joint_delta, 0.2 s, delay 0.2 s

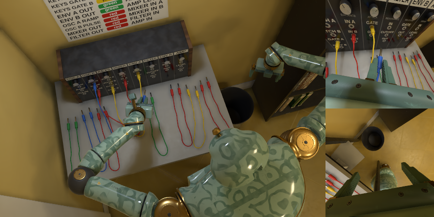R joints 107 77 -118 106 -118 86 -135, 414 -435 924, 0 -1 -100, -66 -75 1, 110. L joints 98 47 -111 114 46 -41 -104, 557 121 982, 63 -43 -64, -55 -83 2, 13. Torso joints 338. Base. Camera 20 225 2227, 34 -12 -93, -46 -89 -6

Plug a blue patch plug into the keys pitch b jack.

L499552504436509486529488 B500500500
